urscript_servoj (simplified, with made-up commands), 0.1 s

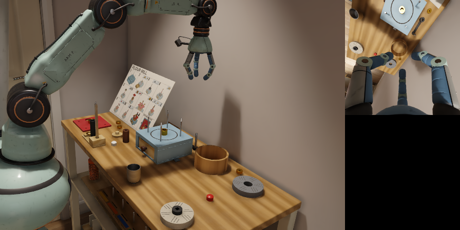R joints 9 29 56 1 88 -9, 572 -85 360, 0 0 -100, 100 2 0, 46, tips 0 -31 146, 27 15 146, -27 15 146. Torso joints 283. Base. Camera -179 -980 641, 54 76 -36, 82 -57 5
servoj([0.1491, 0.5109, 0.9696, 0.0180, 1.5314, -0.1656])
rq_move(172)
set_thumb([0.000, -0.031, 0.146])
set_index([0.027, 0.015, 0.146])
set_middle([-0.027, 0.015, 0.146])
set_torso([0.283])
set_base([0.000, 0.000, 0.0000])

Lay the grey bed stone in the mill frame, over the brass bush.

servoj([0.1474, 0.5076, 0.9740, 0.0173, 1.5298, -0.1640])
set_thumb([0.000, -0.032, 0.146])
set_base([0.015, -0.024, 0.0004])
